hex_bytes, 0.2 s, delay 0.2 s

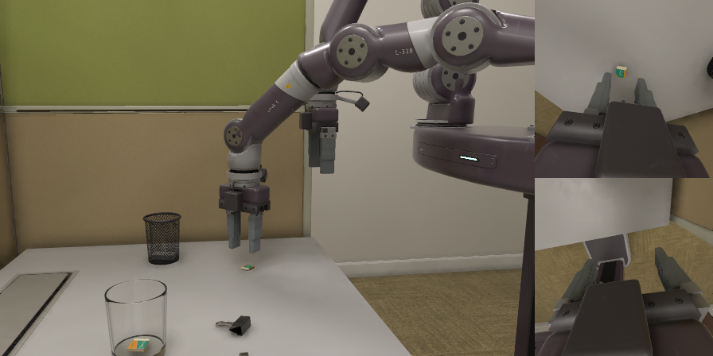R 117 129 977, 0 100 0, -13 0 99, 94. L -47 281 893, 0 100 0, -84 -1 54, 40. Camera 335, 0 16 99, 100 0 0

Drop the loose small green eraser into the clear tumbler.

8008008008008008000007FC7C38A6800800800934
